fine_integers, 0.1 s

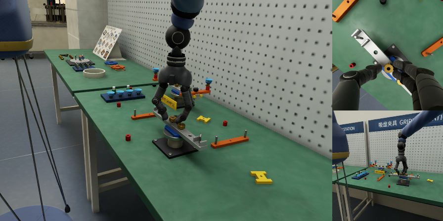R 563 -383 109, 1 -1 -100, 72 -69 1, 27, tips 0 -25 177, 15 24 178, -15 24 178. Base. Camera 152 -1046 446, 46 80 -38, 88 -48 6
56276,-38271,10911,28810,12236,22,2669,0,-2530,17665,1517,2398,17768,-1517,2380,17810,0,0,0

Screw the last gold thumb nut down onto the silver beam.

56264,-38272,10903,28829,12201,18,1776,0,-2023,17665,1517,1998,17769,-1517,1883,17811,0,3,-3
